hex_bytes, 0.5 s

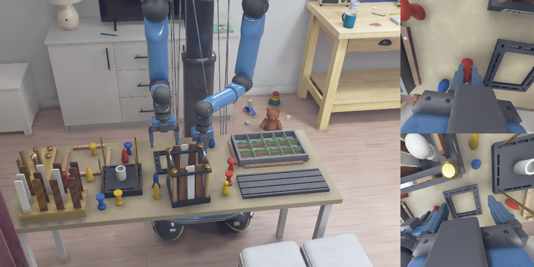R -134 1065 1378, 2 100 -10, -99 0 -14, 94. L 26 1176 1472, 0 100 0, -99 0 -14, 20. Base. Camera 1226, 1 59 81, 100 -1 0

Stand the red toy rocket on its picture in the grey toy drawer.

8008008008008008000007F97EB636800800800FFF800800800
